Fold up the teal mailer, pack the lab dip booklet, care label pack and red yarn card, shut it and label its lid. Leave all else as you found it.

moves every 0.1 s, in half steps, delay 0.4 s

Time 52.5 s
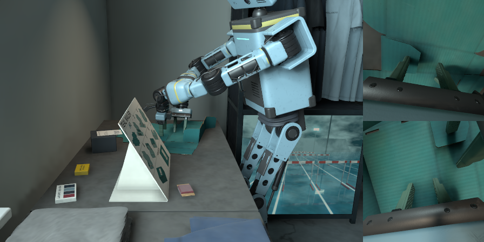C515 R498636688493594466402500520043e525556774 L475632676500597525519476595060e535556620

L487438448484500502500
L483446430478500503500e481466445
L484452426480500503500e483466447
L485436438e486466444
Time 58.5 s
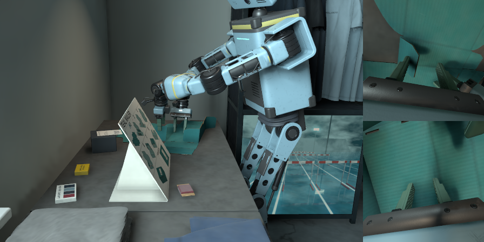C515 R498636688493594466402500520043e525556774 L474626672500597524519476595060e533554612

hold
L498502500
hold
hold
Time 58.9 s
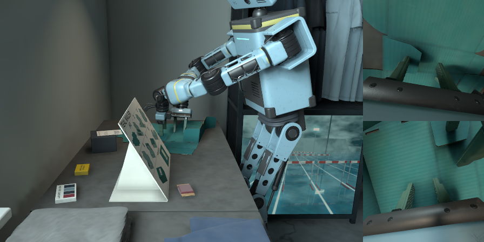C515 R498636688493594466402500520043e525556774 L475633676500597524519476595061e535556620

L497492495500500500500
L492462477494500501500
L489440453486500503500
L484444432481500505500e480466441
L484450424478500503500
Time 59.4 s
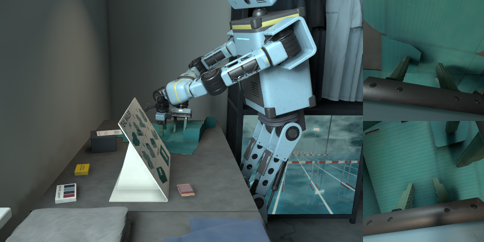C515 R498636688493594466402500520043e525556774 L475631675500597524519477595060e535556620

L486438435486500501500
L491436455
L494462477
hold
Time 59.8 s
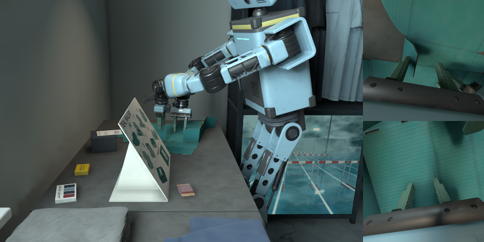C515 R498636688493594466402500520043e525556774 L472618661496599510519491598060e531549607

hold
hold
hold
L498468499
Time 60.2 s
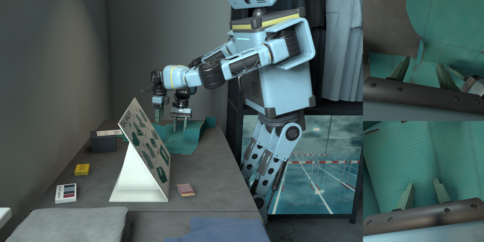C515 R498636688493594466402500520043e525556774 L472610657496599510519491598060e530546601

L497444495
L492474477500500498500
L490528459497500495500
L486564450497500495500
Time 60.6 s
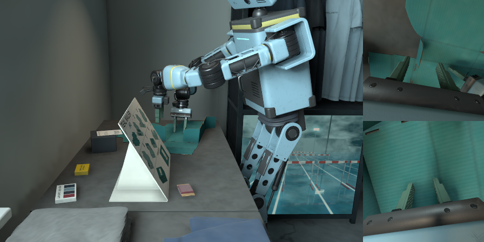C515 R498636688493594466402500520043e525556774 L471606657496599510519491598060e530545600

L486578450499502494500
L487588454
L490588465497500497500e508524525
L493588481e507524537
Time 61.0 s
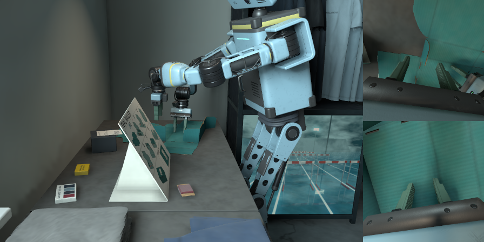C515 R498636688493594466402500520043e525556774 L470610649499600508519492598060e530545598

L496580493e509526545
L498560499e509520539
L498534499e505508528
L498518500
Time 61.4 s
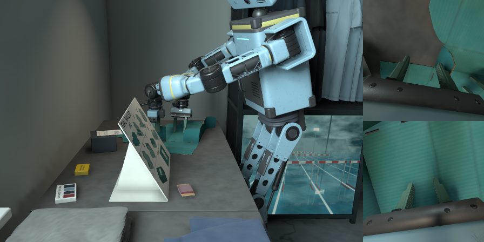C515 R498636688493594466402500520043e525556774 L468629642502600507519493598060e532551604

L498508500
hold
hold
R502494501 L498462500
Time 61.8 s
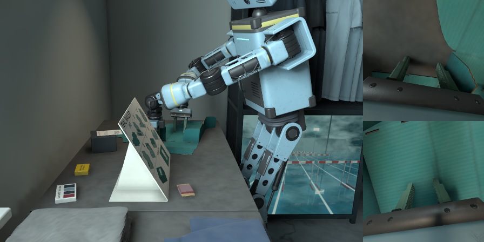C515 R498636688493594466402499520043e525556774 L468637641502600506519493598060e533554610

R502460501 L498416500
R498418509 L500382500502504501500
R506396525 L512378505502510501500
R522394538502500500500 L528404522501528504500
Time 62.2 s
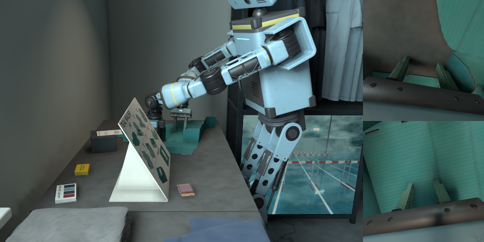C515 R498636688493594467402500520044e525556774 L469635642502600506519494598060e533553607

R537400542506500499536e512442549 L544442539502552508516e499478463
R566434535513500501500e510460535 L557476548502566510500e503490470
R599476527521502503500 L562492551504570509500
R621500524526502504500 L564502552506570509500
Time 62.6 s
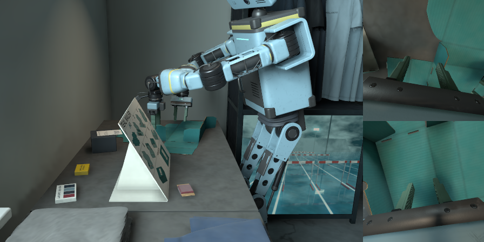C515 R500615693492594467402499520044e526547783 L470610644500600507529493595060e531545594

R625504521528502504500 L560502551506570509500
R599530517521502503500 L560502553508570508500
R564564511515502501500 L560502553510570508500
R534588506e510544483 L560502553512570505500e500504502
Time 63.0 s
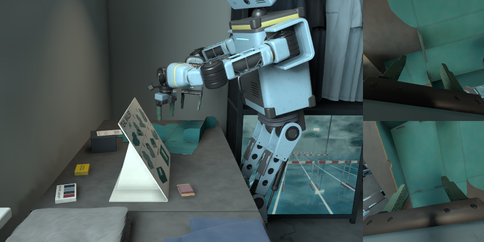C515 R518606700489597480402493521080e527543787 L483607655496599511573495568076e532545589

R511594502504500499500e513536487 L560504551511570503500e498502509
R502568500 L553518549511564503500
R502530500 L547542542511554502500
L531574527506536501500
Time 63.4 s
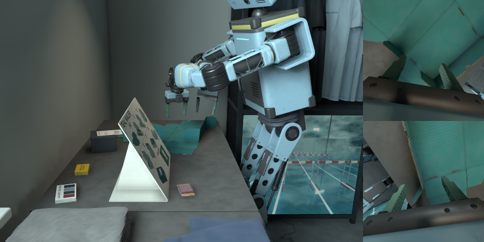C515 R534620702487599492403489521080e528552783 L497607668499598520599498515076e533546588

L511598510
L502600501
L500586500
L500562500
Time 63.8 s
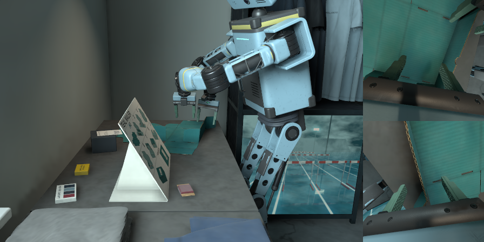C515 R534626702487599492403489521080e530556781 L505615675505597525598500482076e534551592

R500500502 L500542500
L500532498
L500528500e502506508
L502530500
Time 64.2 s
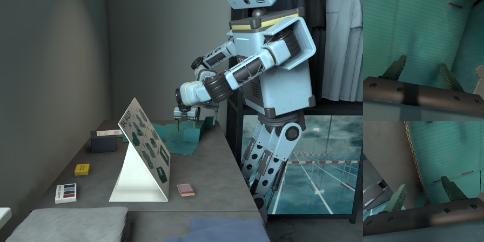C515 R534626702487599492403489521080e530556781 L506634676505597525598500481076e538560596

hold
L501530498
hold
hold
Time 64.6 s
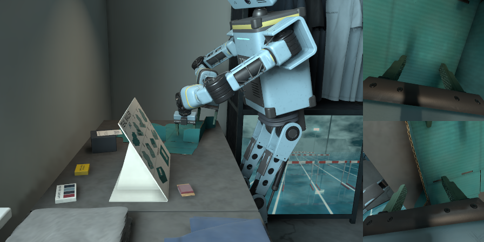C515 R534626702487599492403489521080e530555781 L506636676505597526598500481076e538560597

hold
hold
R492498500
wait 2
R499502506
R507512529
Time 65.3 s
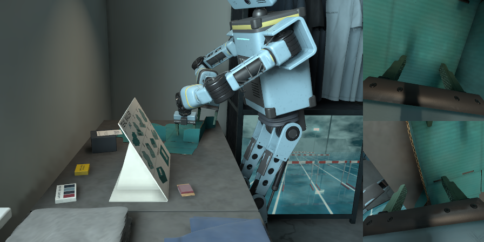C515 R534626702487599492403489521080e530556781 L506636676505597526598500481076e538560597

R512524557
R504522569
R488514569
R463506560
